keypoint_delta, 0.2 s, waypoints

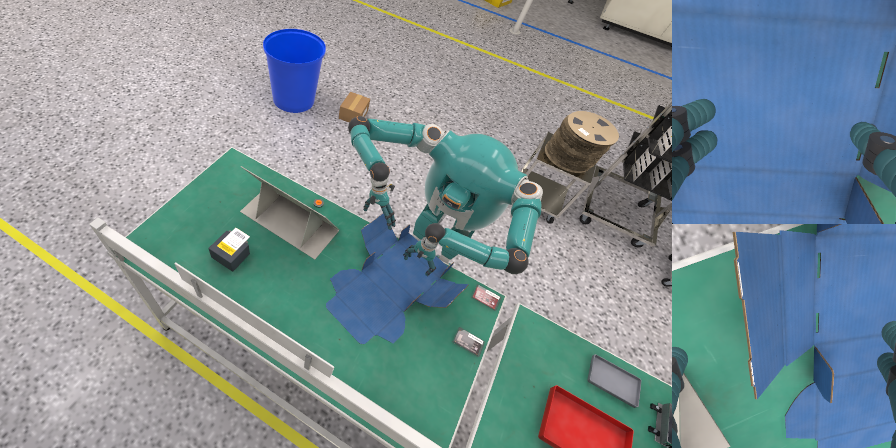R 312 1296 982, 16 97 -16, 67 -22 -71, 126, tips 0 -75 146, 12 72 147, -12 73 147. L 485 1388 815, 0 100 0, 69 0 -73, 90, tips 0 54 145, 12 -53 147, -12 -54 147. Base. Camera 1464, 8 81 58, 99 -10 0

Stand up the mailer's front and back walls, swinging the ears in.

R499501491508495491489505511t500512500i500491500m500491500 L508496500486499512510499487t500490500i500510500m500510500
